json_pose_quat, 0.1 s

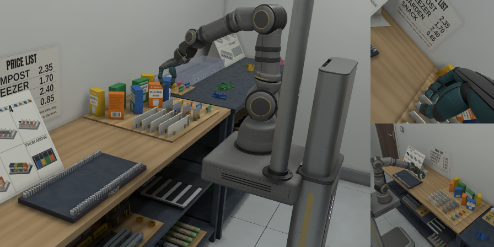R 458 -88 261, -1 -3 -100, 100 -2 -1, 14, tips 13 26 104, 18 52 105, 4 53 105. Base. Camera -327 1377 757, 40 -84 -36, -89 -45 6
{"arm": {"position": [0.458, -0.088, 0.261], "rotation": [0.006, 0.712, 0.702, -0.013], "gripper": 0.014, "thumb": [0.013, 0.026, 0.104], "index": [0.018, 0.052, 0.105], "middle": [0.004, 0.053, 0.105]}, "base": [0.000, 0.000, 0.000]}

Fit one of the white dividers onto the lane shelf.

{"arm": {"position": [0.467, -0.153, 0.207], "rotation": [0.020, 0.715, 0.698, -0.021], "gripper": 0.016, "thumb": [0.013, 0.024, 0.105], "index": [0.018, 0.054, 0.106], "middle": [0.004, 0.053, 0.106]}}
